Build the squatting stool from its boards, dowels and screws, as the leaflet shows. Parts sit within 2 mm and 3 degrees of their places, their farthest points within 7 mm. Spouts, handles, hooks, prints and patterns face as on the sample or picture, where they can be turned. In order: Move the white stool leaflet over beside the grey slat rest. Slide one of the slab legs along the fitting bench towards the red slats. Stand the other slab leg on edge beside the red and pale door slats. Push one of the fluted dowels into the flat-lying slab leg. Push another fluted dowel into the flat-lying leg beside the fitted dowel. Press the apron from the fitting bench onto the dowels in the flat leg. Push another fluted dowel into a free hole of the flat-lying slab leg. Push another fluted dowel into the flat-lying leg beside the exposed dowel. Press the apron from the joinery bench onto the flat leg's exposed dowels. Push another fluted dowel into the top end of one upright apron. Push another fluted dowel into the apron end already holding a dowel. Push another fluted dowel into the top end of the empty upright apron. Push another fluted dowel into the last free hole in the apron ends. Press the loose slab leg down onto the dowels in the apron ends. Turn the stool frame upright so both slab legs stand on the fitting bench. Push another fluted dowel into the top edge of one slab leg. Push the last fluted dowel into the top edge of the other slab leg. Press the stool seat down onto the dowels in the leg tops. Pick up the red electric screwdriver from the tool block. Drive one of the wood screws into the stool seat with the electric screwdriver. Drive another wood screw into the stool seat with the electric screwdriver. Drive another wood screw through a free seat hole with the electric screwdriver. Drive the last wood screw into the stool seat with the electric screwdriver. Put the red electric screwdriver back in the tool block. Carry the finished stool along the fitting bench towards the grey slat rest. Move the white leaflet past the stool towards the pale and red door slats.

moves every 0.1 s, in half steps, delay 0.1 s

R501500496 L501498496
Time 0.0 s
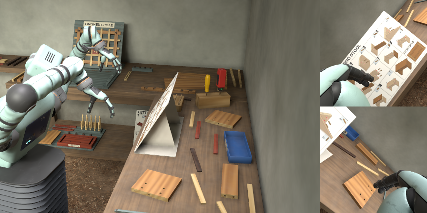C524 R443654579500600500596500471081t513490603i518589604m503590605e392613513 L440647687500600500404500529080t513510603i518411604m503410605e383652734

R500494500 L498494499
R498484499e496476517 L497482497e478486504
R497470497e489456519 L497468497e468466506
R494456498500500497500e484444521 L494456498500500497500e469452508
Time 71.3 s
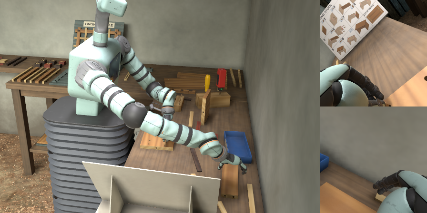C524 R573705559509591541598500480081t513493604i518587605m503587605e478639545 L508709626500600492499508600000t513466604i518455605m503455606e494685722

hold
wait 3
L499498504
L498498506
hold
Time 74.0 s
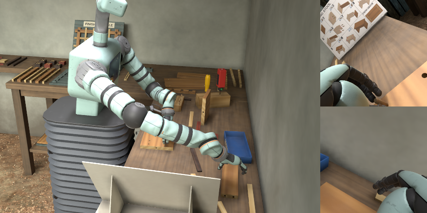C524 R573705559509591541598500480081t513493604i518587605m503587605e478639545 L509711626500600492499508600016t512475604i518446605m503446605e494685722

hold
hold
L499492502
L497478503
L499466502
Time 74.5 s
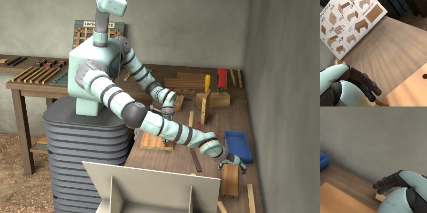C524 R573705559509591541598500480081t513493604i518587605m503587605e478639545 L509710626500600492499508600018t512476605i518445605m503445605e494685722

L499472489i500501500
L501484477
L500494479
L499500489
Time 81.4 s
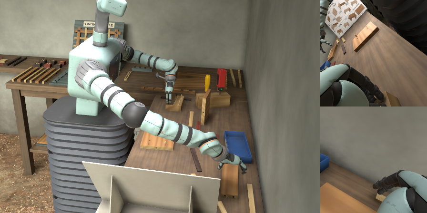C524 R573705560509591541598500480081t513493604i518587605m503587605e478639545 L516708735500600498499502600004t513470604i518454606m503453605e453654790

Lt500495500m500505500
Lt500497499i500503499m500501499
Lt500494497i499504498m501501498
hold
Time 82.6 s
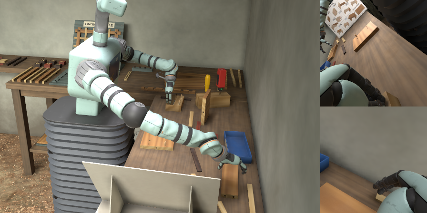C524 R573705560509591541598500480081t513493604i518587605m503587605e478639545 L516708735500600498499502600000t513467604i518461604m503455606e454654790

L500478500i500502499
L500474500
L498466499
L497452497t500495498
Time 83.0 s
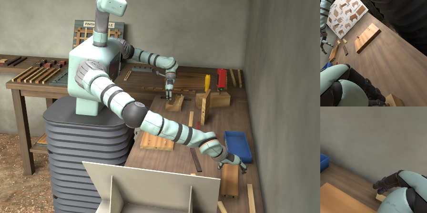C524 R573705560509591541598500480081t513493604i518587605m503587605e478639545 L516704735500600498499502600000t513468605i518461604m503455606e454651791

L496450478m501504498
L493466441
L492484411497500500500
L493496398m500505498e549540477
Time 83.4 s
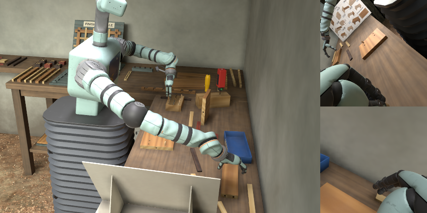C524 R573705560509591541598500480081t513493604i518587605m503587605e478639545 L515696726500600499499501600000t513468605i518461604m504455606e457646792

L491502394497500500500t500494498e556552466
L491504394t500493498i499503499m500505497e561552460
L490504393496500499500e563552452
L491504391e561558442
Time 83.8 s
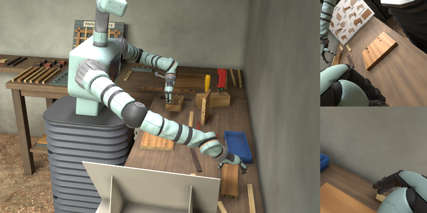C524 R573705560509591541598500480081t513493604i518587605m503587605e478639545 L514697703500600498499502600000t513468604i518461604m503456606e469655786

L493504393e561558433
L490502393496500499500e557556425
L490504393e555552418
L490504393e552548413
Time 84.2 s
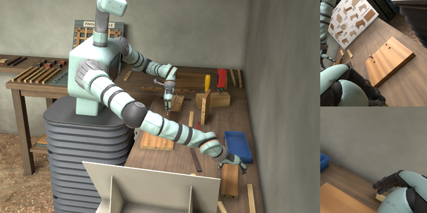C524 R573705560509591541598500480081t513493604i518587605m503587605e478639545 L512698680500600496499504600000t513468605i518461604m503455606e482667772

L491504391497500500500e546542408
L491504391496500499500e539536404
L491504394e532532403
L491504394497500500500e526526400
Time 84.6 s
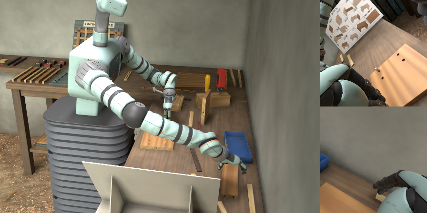C524 R573705560509591541598500480081t513493604i518587605m503587605e478639545 L511700656500600494499506600000t513468605i518461604m503455606e493676752

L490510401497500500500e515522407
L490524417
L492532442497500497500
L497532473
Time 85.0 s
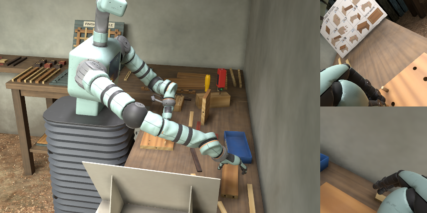C524 R573705559509591541598500480081t513493604i518587605m503587605e478639545 L510704636499600494499506600000t513468605i518461604m503455606e497681732

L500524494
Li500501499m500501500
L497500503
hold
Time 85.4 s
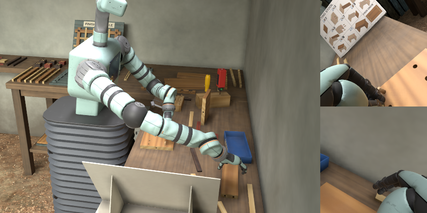C524 R573705560509591541598500480081t513493604i518587605m503587605e478639545 L510709634500600493499507600000t512466604i518460605m503459604e495683729

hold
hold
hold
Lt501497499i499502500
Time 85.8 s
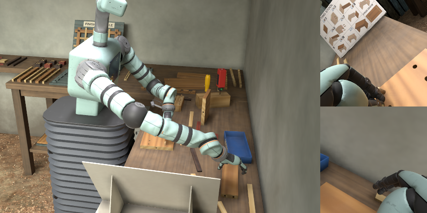C524 R573705559509591541598500480081t513493604i518587605m503587605e478639545 L510709634500600493499507600000t512466604i518459605m503458604e494684729

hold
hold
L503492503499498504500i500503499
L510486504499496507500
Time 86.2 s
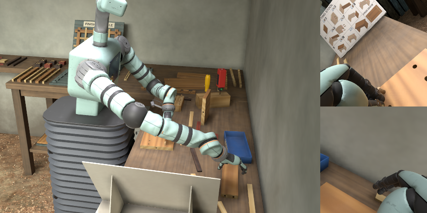C524 R573705559509591541598500480081t513493604i518587605m503587605e478639545 L510709634500600492499508600000t511466604i517459605m503458604e494684729

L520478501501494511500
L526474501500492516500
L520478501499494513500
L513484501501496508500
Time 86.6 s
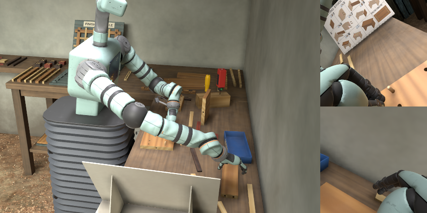C524 R573705559509591541598500480081t513493604i518587605m503587605e478639545 L514704634491599492493507599000t511466604i518459605m503458604e498681729

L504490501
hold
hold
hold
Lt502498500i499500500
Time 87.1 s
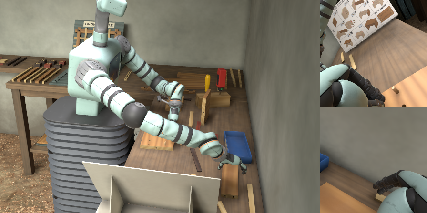C524 R573705559509591541598500480081t513493604i518587605m503587605e478639545 L515703634488599492492507599000t511466604i518459605m503458604e500679728

Lt501508502i501488503m501504496
Lt501521503i499470503m502510479
Lt500536501i497463501m502508465
Lt501537498i497468498m501501467
Li496481497
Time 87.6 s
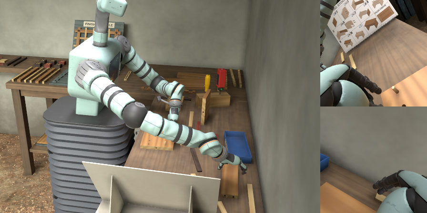C524 R573705559509591541598500480081t513493604i518587605m503587605e478639545 L515703634488599492492507599020t512484607i517435609m505468584e500679728

Lt500514497i497487496
Lm500498497
Li499495498m500498497
Lm500499498
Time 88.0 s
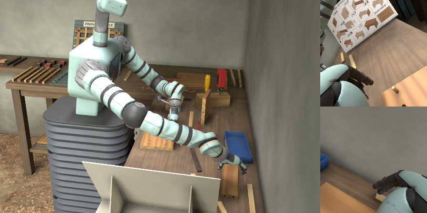C524 R573705559509591541598500480081t513493604i518587605m503587605e478639545 L515703634488599492492507599057t513510603i513415605m505465564e500679728

L503500503499500502500t500494501i500504499
L509504502499498504500t501490499i500511492
L517514502501494511500t500487495i500512491
L528524501500490518500t500487488i500511487
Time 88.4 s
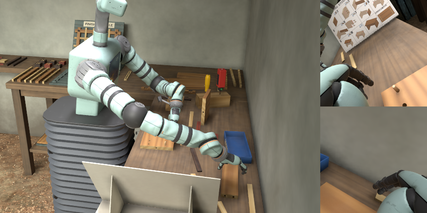C524 R573705559509591541598500480081t513493604i518587605m503587605e478639545 L516704634486599492491507599050t513505604i513421604m505463562e500679728

L540532500500488524500t500489488i501509492
L547536501499486528500t501489491i501510495
L545536500499484528500t501490496i501509499
L543534500499486526500t500491499i500505500
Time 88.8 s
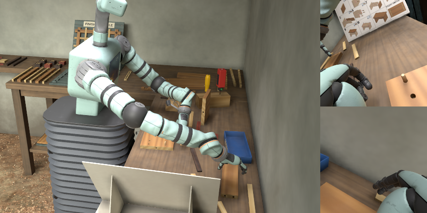C524 R573705559509591541598500480081t513493604i518587605m503587605e478639545 L524711634469595490481504598028t513490592i514435592m505463562e501679725

L534526500500488518500t500490500i500505500
L520516501501492511500t500495500i500501500
L509508502500496506500t500503499i501503499m500500499
Lt500505500i500502500m500499500
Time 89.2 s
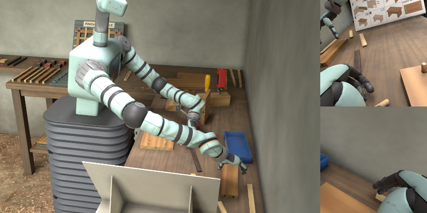C524 R573705559509591541598500480081t513493604i518587605m503587605e478639545 L531718633455589487473500596014t514479591i514441592m505463562e502678720

Lt500499500i500503500m500500501
Lm500500501
Lt501496500
Lt500500499m500500499
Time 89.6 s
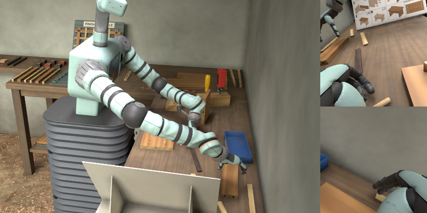C524 R573705559509591541598500480081t513493604i518587605m503587605e478639545 L532718633455588487472500596014t514480591i514444592m505463563e502678719

Lt501498499i501504499m500500498
Lt500501500i500501500m500500499
Lt500498499i500503499m500500499
Lt500498500i500498500m500500501
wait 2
L497502503499496502500
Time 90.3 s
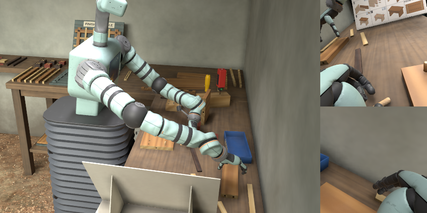C524 R573705559509591541598500480081t513493604i518587605m503587605e478639545 L532718633455588487472500596010t514477590i515445591m505464562e502678719

L497508503499494502500
L497512503500494500500
L497514503
L497510503
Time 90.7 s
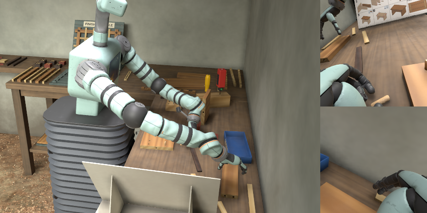C524 R573705559509591541598500480081t513493604i518587605m503587605e478639545 L532720633455588485469500595010t514476590i515444591m505463562e501679720

hold
L497496500
hold
hold
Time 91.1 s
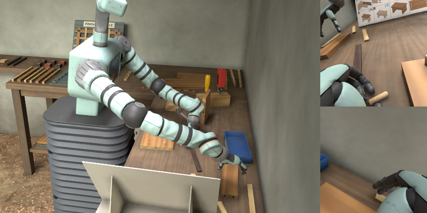C524 R573705559509591541598500480081t513493604i518587605m503587605e478639545 L532722633455588485468500595010t514476590i515444591m505463562e500680720

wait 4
L497498503
hold
hold
hold
Lt500496500i500504500
hold
Lt500496500i500504500
Li500505500
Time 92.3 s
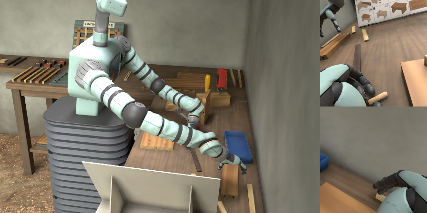C524 R573705559509591541598500480081t513493604i518587605m503587605e478639545 L531722633455588485468500595006t514474590i515447591m505463562e500680720

hold
Lt500499500i500505500
Lt500498500i500505500
Lt500497500i500505500
